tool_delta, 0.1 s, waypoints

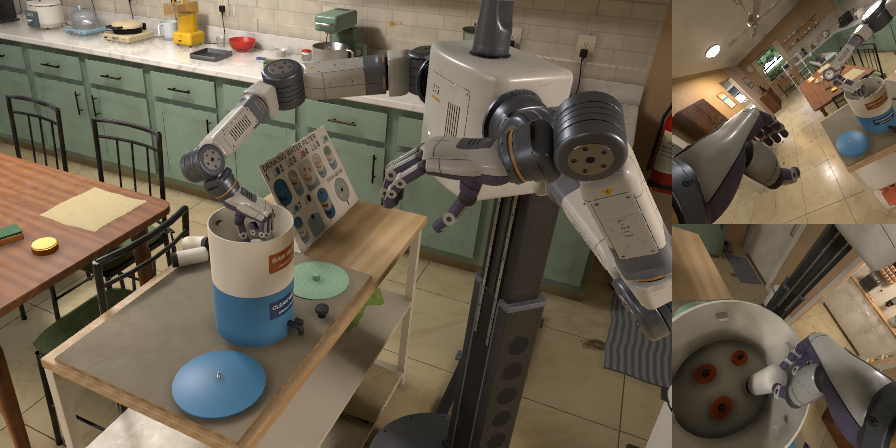R -162 686 1143, -1 100 0, 100 1 10, 13, tips 13 27 124, 15 66 126, 7 43 74, -10 40 66, -22 39 59. L 116 344 661, -37 91 18, 82 41 -40, 50, tips 15 -14 125, 21 -79 125, 4 -79 125, -13 -80 121, -27 -82 110. Base. Camera 1776, 1 49 87, 100 -3 0

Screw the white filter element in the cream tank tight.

R501499505500501586498t503502500i499499500m500500500r500500500l500500501 L499499500500500500499t500500500i500500500m500500500r500500500l500500500 B500500500
